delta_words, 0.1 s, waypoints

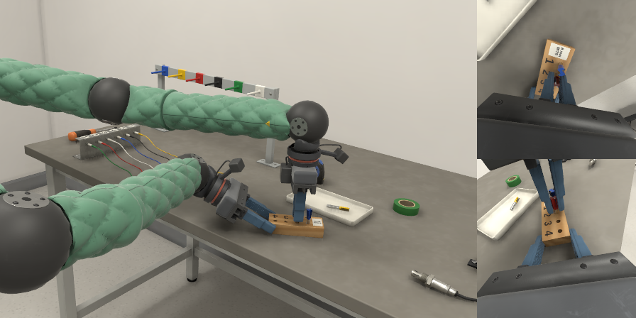R 95 490 931, 88 47 -8, -9 0 -100, 50. L 155 462 917, 1 100 0, -1 0 -100, 11. Camera 509, 2 35 94, 100 -5 0

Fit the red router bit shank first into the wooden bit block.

R right 1 tipright 1 close 10 L away 1 tipaway 0 close 10
